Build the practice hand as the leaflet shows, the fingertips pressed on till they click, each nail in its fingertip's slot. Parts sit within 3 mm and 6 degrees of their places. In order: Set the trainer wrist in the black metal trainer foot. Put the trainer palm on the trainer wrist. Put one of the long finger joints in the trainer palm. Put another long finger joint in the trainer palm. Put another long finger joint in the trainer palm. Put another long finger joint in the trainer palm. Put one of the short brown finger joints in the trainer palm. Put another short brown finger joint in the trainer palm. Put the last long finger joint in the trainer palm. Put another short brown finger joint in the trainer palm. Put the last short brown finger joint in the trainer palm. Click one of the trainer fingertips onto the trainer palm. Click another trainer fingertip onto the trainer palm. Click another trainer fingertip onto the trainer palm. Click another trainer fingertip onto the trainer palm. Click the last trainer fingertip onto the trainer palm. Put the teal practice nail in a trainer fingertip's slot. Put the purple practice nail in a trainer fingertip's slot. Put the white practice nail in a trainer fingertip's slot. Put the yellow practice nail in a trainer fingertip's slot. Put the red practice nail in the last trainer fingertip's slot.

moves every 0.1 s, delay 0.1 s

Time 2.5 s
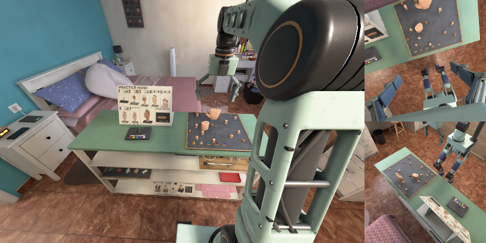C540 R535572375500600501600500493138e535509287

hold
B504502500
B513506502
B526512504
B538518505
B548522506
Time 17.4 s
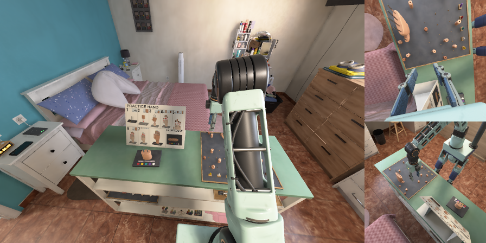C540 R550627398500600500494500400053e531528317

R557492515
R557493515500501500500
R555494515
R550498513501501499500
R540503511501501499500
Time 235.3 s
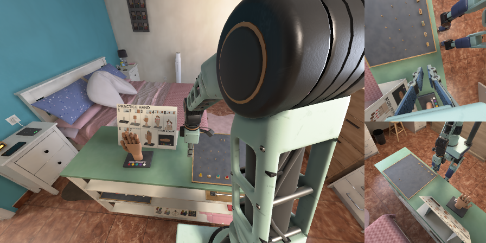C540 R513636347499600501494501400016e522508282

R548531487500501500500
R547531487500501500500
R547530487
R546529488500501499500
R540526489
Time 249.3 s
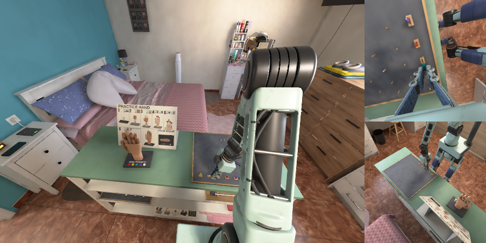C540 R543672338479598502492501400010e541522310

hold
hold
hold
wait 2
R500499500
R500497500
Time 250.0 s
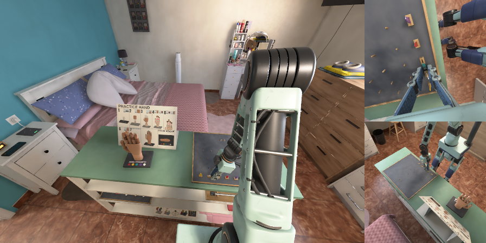C540 R543672338479598502492501400017e541522310

R500496500
R500497500
hold
hold
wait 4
R501500500500500503500
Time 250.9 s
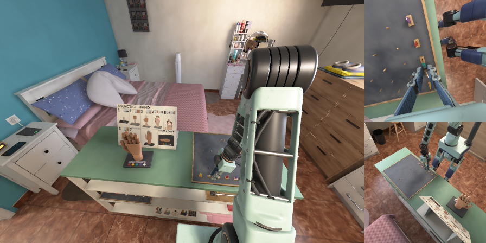C540 R543671338479598502492501400017e540521309

R501500500501500507500
R503500499501500513500
R503499499502500518500
R504499500502500521500
R504499500502500522500
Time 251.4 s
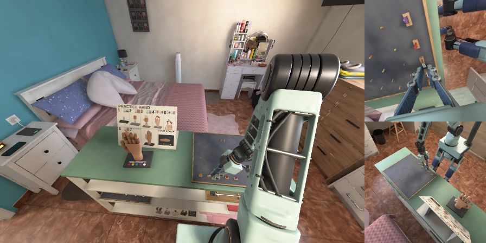C540 R545670338455589504492500400017e557526311

R504499500502500521500
R504500499502500519500
R502500499502500515500
R502500500501501510500
hold
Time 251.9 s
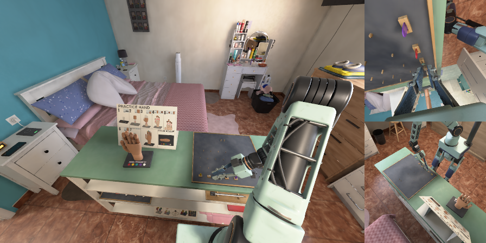C540 R546670338430571506492501400017e574538315

R500501500500500501500
hold
R500500500
hold
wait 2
R500503500
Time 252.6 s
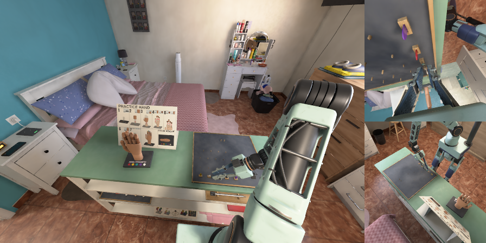C540 R547670338429570506492501400017e575538315

R500505500500499500500
R500505501
R500505501500499500492
hold
hold
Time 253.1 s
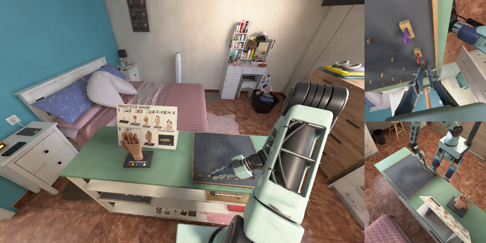C540 R547673338429570505493501400010e576541316

hold
R500499499
R500493500
R500486500
R500483500497502498500
R501485501492505496500
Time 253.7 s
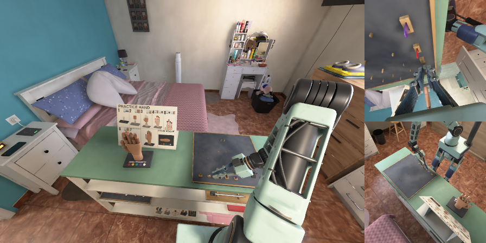C540 R547667338430571505492499400010e573536314

R501491502485510493500
R502497502477515489500
R502500503473519486500
R502501503473522484500
R503501503474524482500
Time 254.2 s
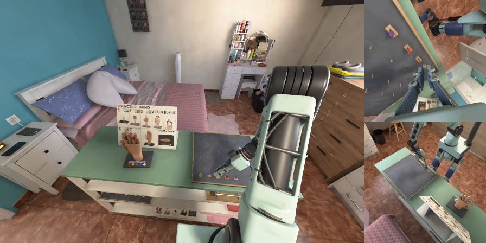C540 R548665339447584492459465416010e554530316

R503501503475524481500
R503500503477524480500
R503500503478526478500
R503501503480526477500
R503501503482525476500
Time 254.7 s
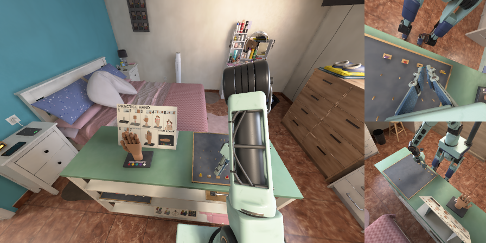C540 R549665341473592472414464464010e530532322

R502500503484525475500
R502499503486524475500
R502500502490519480500
R502501501494513486500
R501500500497507493500
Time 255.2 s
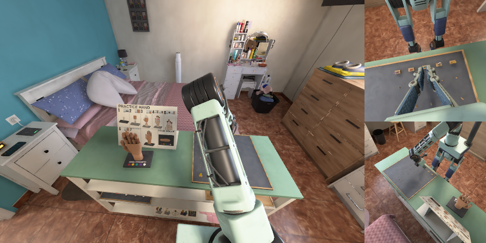C540 R550665342495591458400498506010e511541325

R500500500
hold
hold
R499503499503500499500
R498506497506501499500
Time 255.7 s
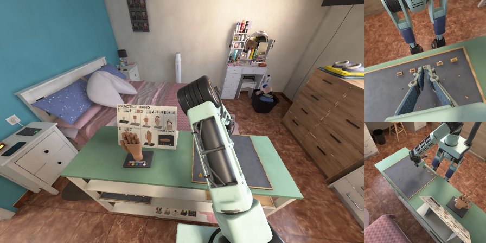C540 R550666342497591458400500508010e510542325

R499509496506501499500
R500510498504501499500
R500508500
R500506500
hold
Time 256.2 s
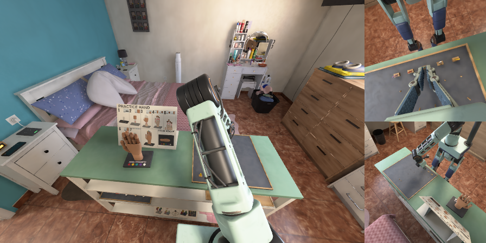C540 R550670341497593464400501510010e509541324

hold
hold
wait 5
R500502500
R500504500500500500507
R500504500
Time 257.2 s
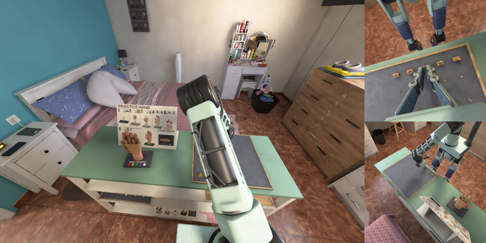C540 R550671341497593464400501510012e509542325

hold
hold
R500498500
R500492500
R500485500
